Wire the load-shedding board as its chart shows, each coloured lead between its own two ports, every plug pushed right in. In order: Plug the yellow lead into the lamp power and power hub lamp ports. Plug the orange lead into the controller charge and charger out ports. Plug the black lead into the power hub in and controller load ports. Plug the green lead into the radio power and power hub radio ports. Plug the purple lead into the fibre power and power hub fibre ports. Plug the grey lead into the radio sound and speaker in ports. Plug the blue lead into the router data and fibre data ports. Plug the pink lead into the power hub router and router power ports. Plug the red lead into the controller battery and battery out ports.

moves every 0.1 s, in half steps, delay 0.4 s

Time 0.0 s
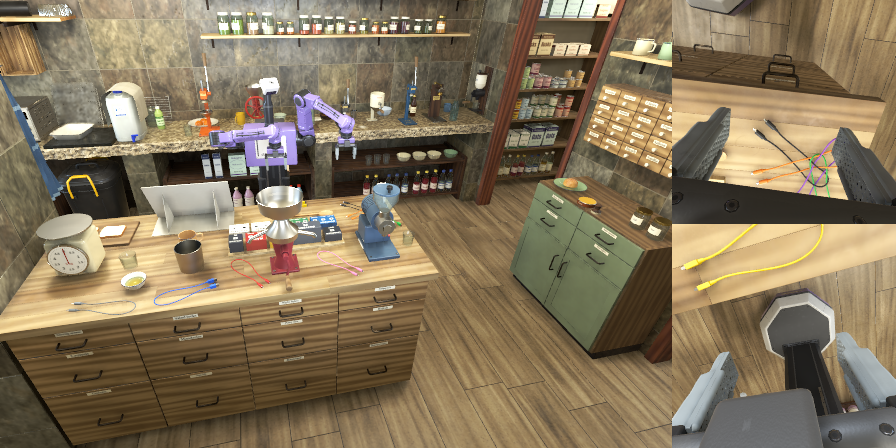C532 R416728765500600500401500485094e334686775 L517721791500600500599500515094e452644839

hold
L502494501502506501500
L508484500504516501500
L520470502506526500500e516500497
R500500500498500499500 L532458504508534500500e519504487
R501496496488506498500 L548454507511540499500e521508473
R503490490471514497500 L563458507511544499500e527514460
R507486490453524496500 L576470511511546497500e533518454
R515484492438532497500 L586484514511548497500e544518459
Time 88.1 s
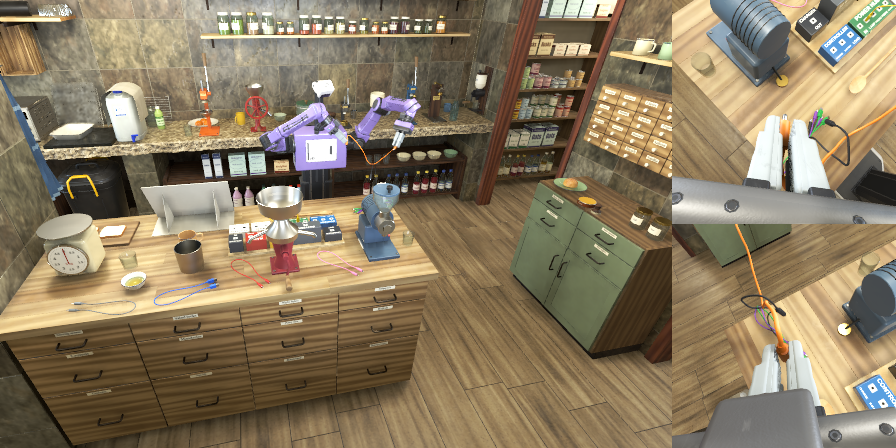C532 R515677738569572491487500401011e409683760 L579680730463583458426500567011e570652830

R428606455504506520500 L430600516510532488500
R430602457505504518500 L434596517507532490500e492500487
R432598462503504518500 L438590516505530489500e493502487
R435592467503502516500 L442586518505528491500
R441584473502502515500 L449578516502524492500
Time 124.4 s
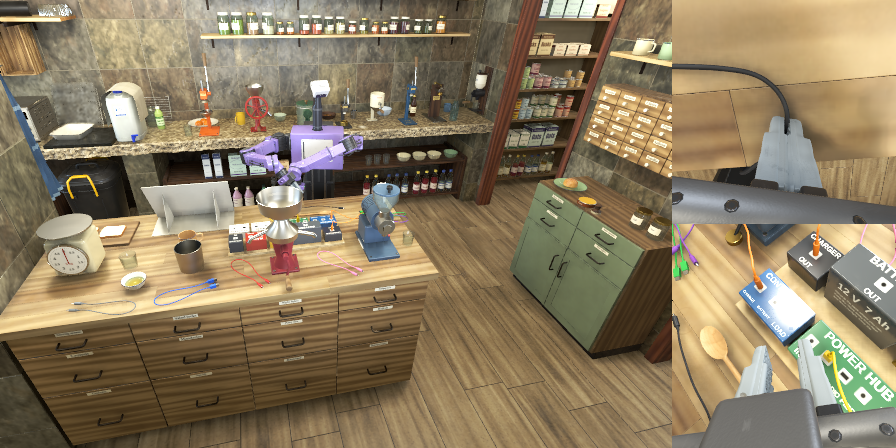C532 R456735697564573477467500406027e374713777 L445780755500600500400500506003e520691771

hold
hold
hold
hold
hold
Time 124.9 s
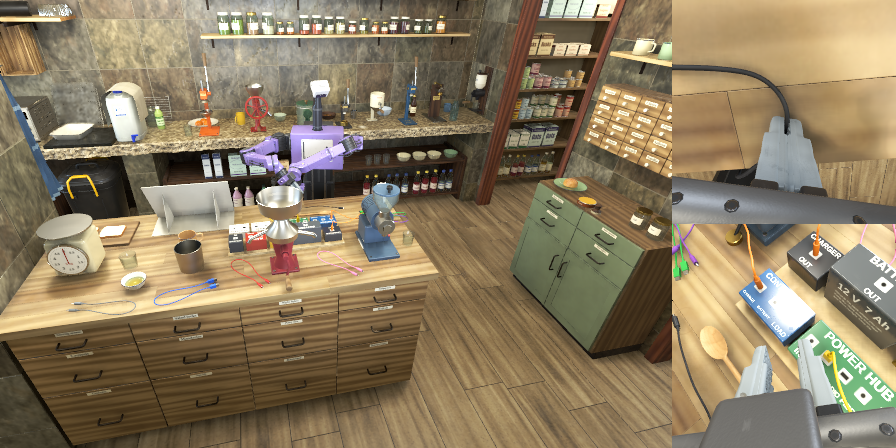C532 R456735697564573477467500406027e374713777 L444781755500600500400500506003e519692770

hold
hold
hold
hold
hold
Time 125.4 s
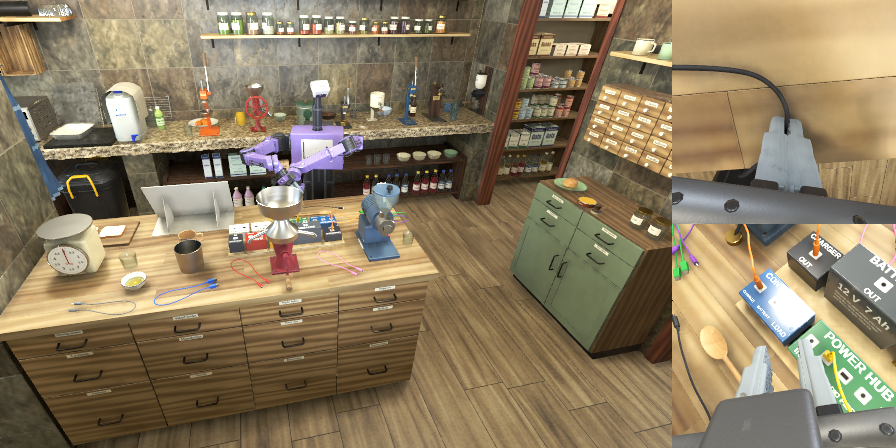C532 R456735697564573477467500406027e374713777 L444781755500600500400500506003e519692770

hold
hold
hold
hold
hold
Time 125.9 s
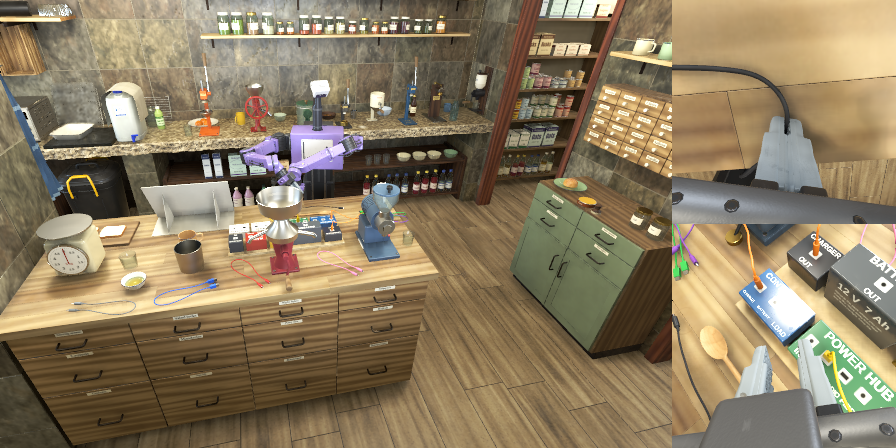C532 R456735697564573477467500406027e374713777 L444781755500600500400500506003e519692770

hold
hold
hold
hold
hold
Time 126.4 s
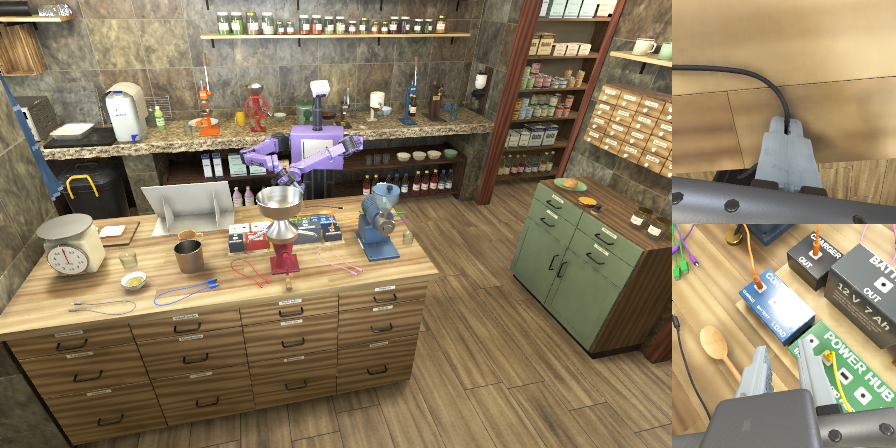C532 R456735697564573477467500406027e374713777 L444781755500600500400500506003e519692770

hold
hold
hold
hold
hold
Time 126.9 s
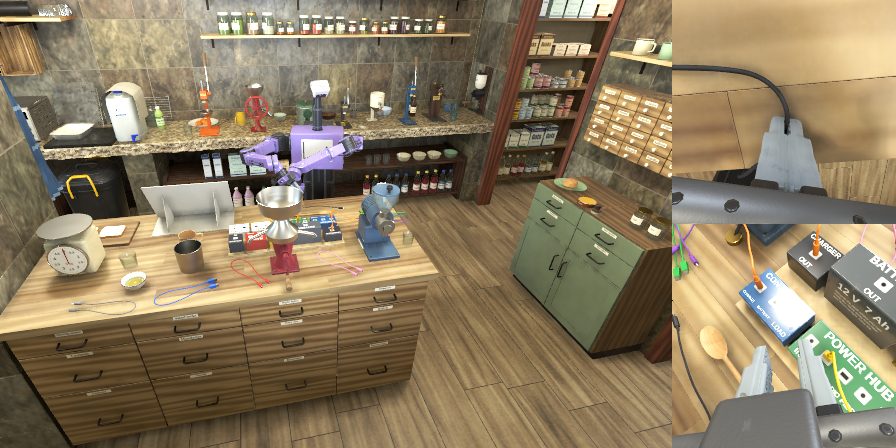C532 R456735697564573477467500406027e374713777 L444781755500600500400500506003e519692770

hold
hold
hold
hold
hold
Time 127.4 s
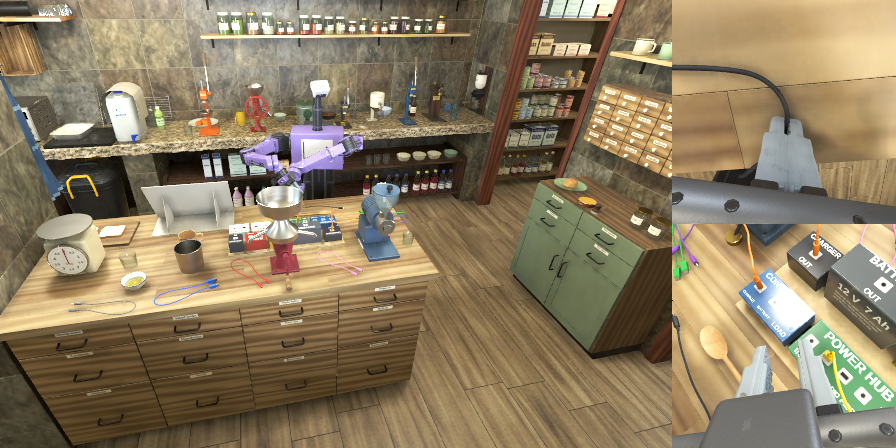C532 R456735697564573477467500406027e374713777 L444781755500600500400500506003e519692770

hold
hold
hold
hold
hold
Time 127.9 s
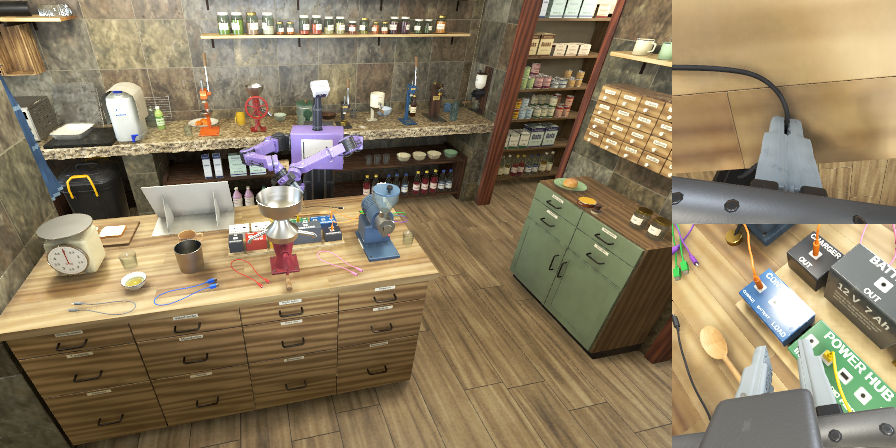C532 R456735697564573477467500406027e374713777 L444781755500600500400500506003e519692770

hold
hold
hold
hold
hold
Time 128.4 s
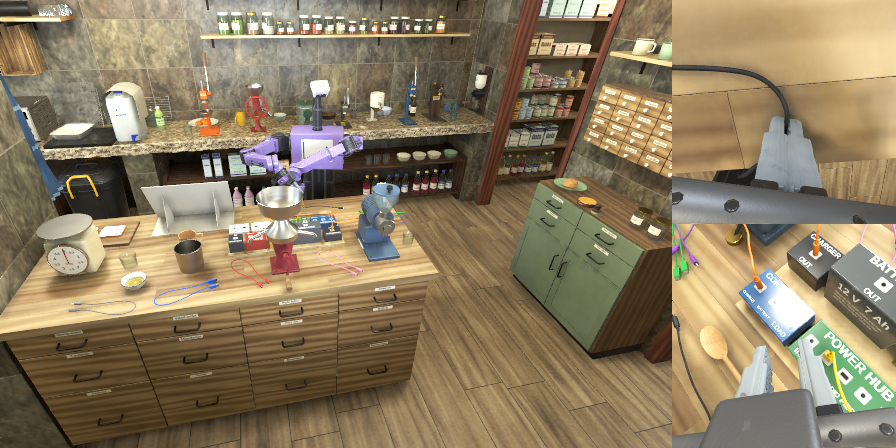C532 R456735697564573477467500406027e374713777 L444781755500600500400500506003e519692770

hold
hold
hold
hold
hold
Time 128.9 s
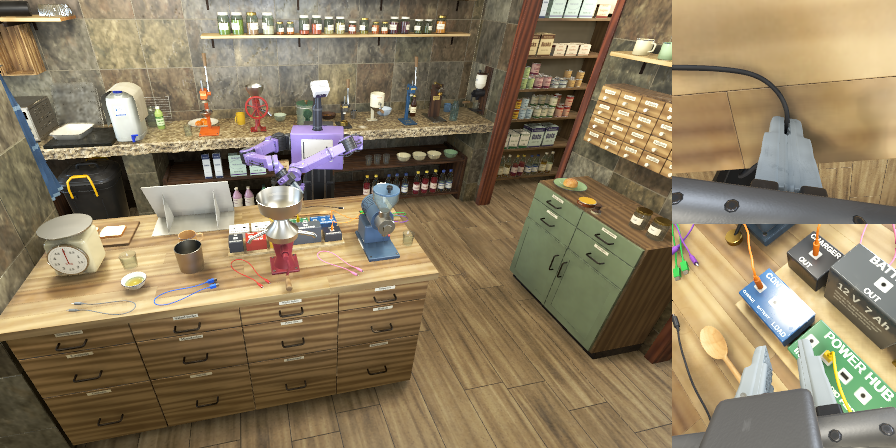C532 R456735697564573477467500406027e374713777 L444781755500600500400500506003e519692770

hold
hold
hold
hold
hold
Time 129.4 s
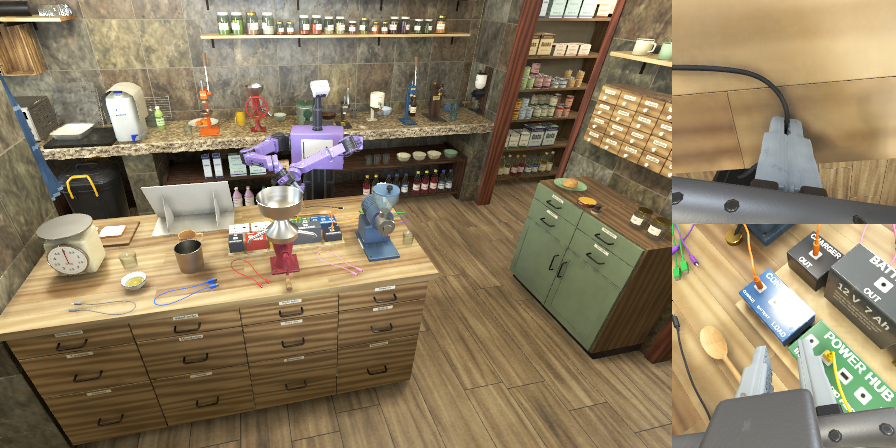C532 R456735697564573477467500406027e374713777 L444781755500600500400500506003e519692770

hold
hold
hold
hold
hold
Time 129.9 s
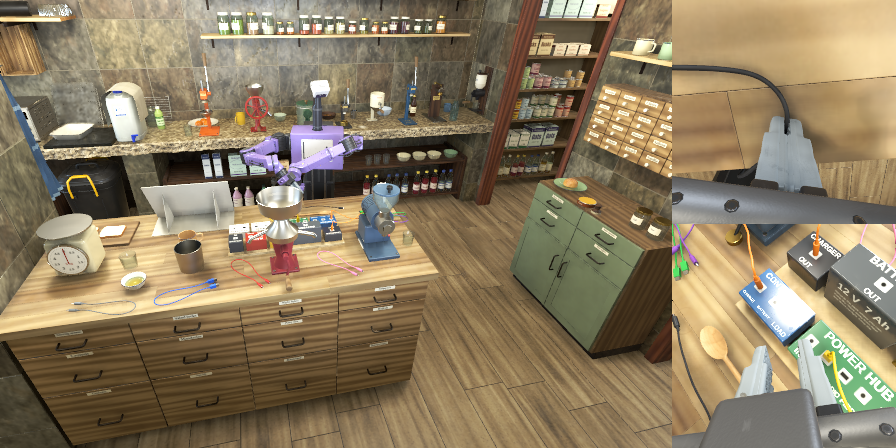C532 R456735697564573477467500406027e374713777 L444781755500600500400500506003e519692770

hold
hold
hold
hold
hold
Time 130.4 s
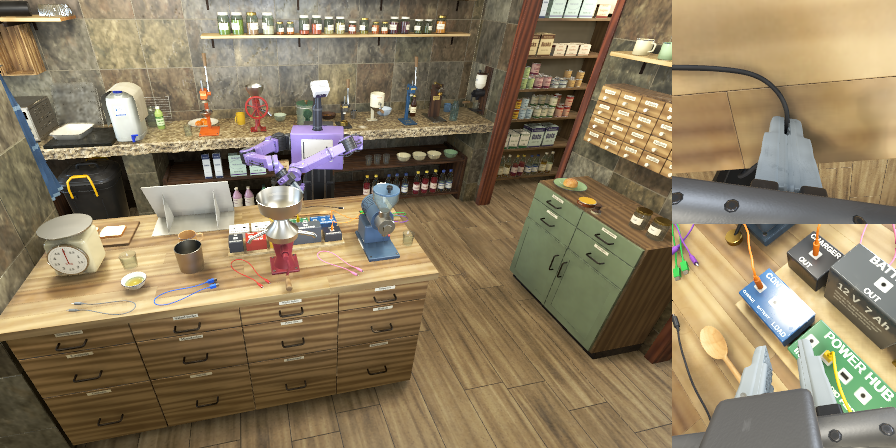C532 R456735697564573477467500406027e374713777 L444781755500600500400500506003e519692770

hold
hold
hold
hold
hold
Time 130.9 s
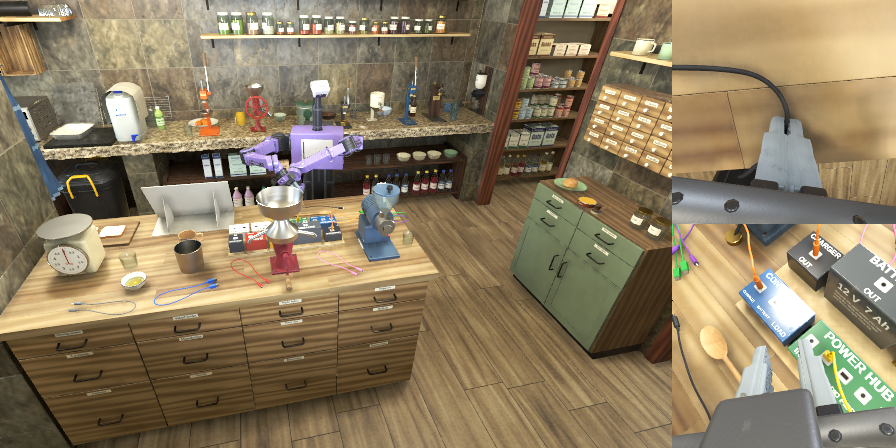C532 R456735697564573477467500406027e374713777 L444781755500600500400500506003e519692770

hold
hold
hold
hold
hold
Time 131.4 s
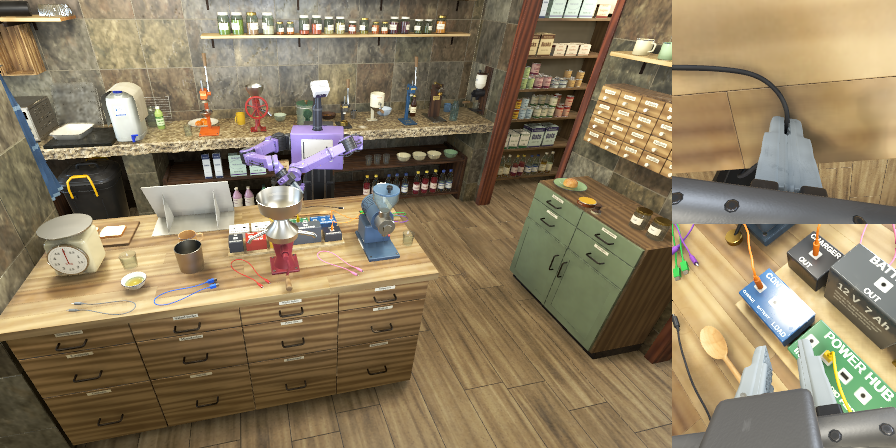C532 R456735697564573477467500406027e374713777 L444781755500600500400500506003e519692770

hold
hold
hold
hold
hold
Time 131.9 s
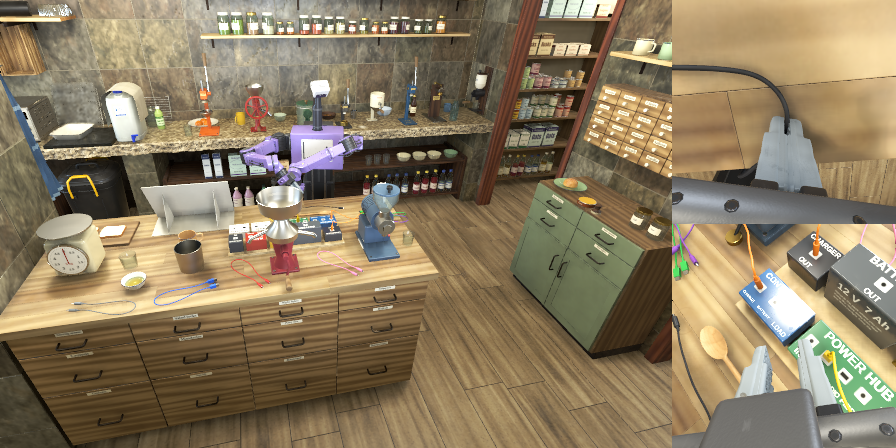C532 R456735697564573477467500406027e374713777 L444781755500600500400500506003e519692770

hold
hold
L500498500
R498498499502500501500 L501490498
R494496498501500503500 L504478495502502501500
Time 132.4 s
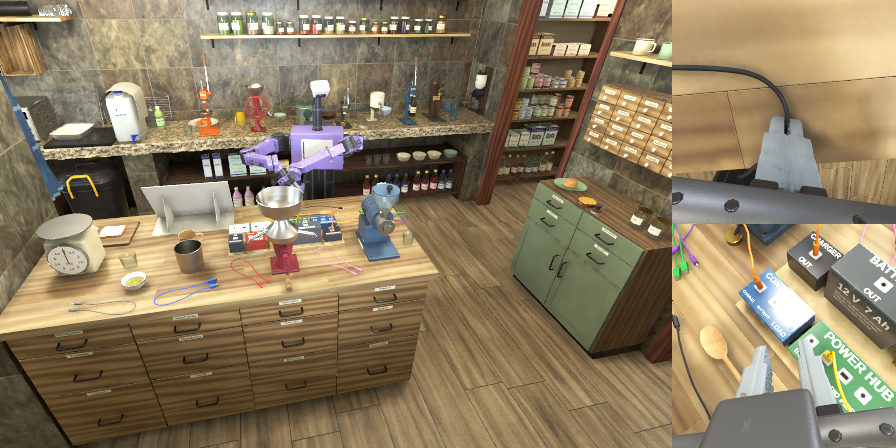C532 R456735697564573477467500406027e374713777 L444781755500600500400500506003e519692770

R488490498503500505500 L507460490506504500500
R482486498504500508500 L514442483509506499500
R475480499505502512500 L520424477509506499500
R469478499504502514500 L527410473509504499500e532474504
R466476500505502516500 L535398469509504499500
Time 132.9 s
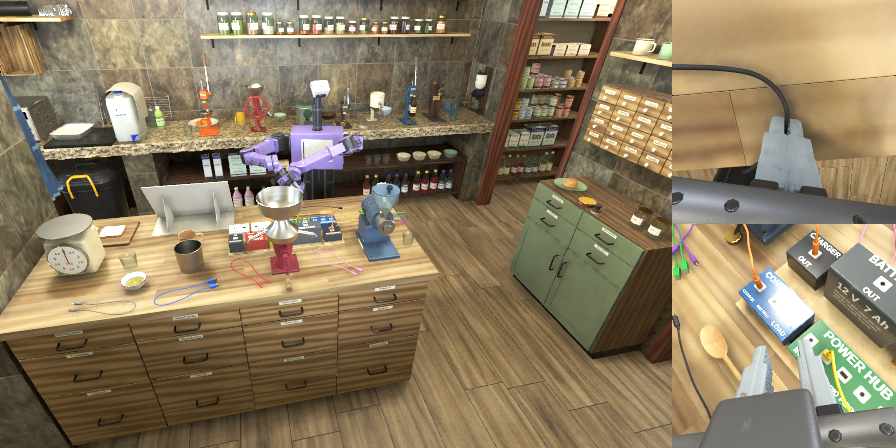C532 R455735697564574478467500406027e374713777 L444779755500600500400500506003e520691771

R464474501505502516500 L546392466
R465474504507502517500 L558390462502500501500
R465474506507504517500 L569392461498496499500
R470476509507504519500 L581398460492492500500
R471478514507504519500 L592404462487490500500e579454529
